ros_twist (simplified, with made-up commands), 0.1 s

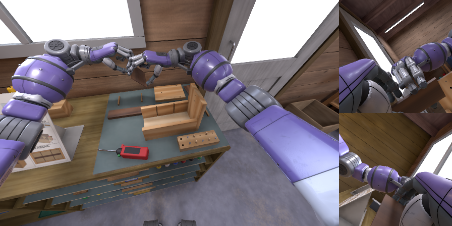R 562 119 254, -14 69 -71, -15 69 71, 67, tips 14 6 125, 24 88 125, 7 89 125, -10 42 56. L 604 158 274, 17 -68 -71, -16 69 -70, 25, tips 15 -27 124, 23 -67 125, 6 -67 126, -10 -40 66. Base. Head 0 49. Camera 161 0 500, 66 0 -75, 0 -100 0

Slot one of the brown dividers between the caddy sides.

right_twist: {linear: {x: 0.000, y: 0.000, z: 0.000}, angular: {x: 0.00, y: 0.00, z: 0.00}}
right_gripper: {position: 0.052}
right_thumb: {thumb_x: 0.000, thumb_y: 0.000, thumb_z: 0.000}
right_index: {index_x: 0.000, index_y: 0.000, index_z: 0.000}
right_middle: {middle_x: 0.000, middle_y: 0.000, middle_z: 0.000}
right_ring: {ring_x: 0.000, ring_y: 0.000, ring_z: 0.000}
left_twist: {linear: {x: -0.004, y: -0.002, z: -0.016}, angular: {x: 0.00, y: 0.00, z: 0.00}}
left_gripper: {position: 0.025}
left_thumb: {thumb_x: 0.000, thumb_y: 0.000, thumb_z: 0.000}
left_index: {index_x: 0.000, index_y: 0.000, index_z: 0.000}
left_middle: {middle_x: 0.000, middle_y: 0.000, middle_z: 0.000}
left_ring: {ring_x: 0.000, ring_y: 0.000, ring_z: 0.000}
cmd_vel: {linear: {x: 0.000, y: 0.000}, angular: {z: 0.00}}
head: {pan: 0.00, tilt: 0.00}
